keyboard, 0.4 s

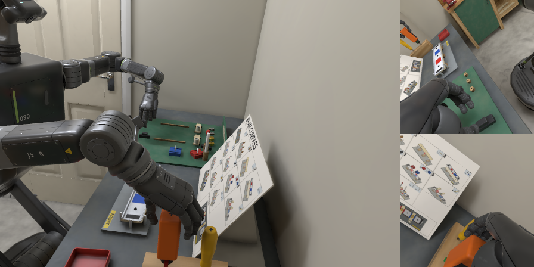R -14 396 414, 2 100 9, 100 -2 -2, 54, tips 14 12 124, 20 81 126, 4 82 125, -13 83 121, -28 80 109. L -198 510 1125, 0 100 0, 5 0 100, 25, tips 15 -26 125, 24 -67 125, 6 -67 125, -10 -40 66, -21 -39 59. Base. Camera 593, 5 43 90, 99 -11 0

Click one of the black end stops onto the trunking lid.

R> a27 r70 s2 k1 q7 z11 thumb 0 -1 0 ring 0 -2 0 little 0 3 0 L> d1 f5 w1 x1
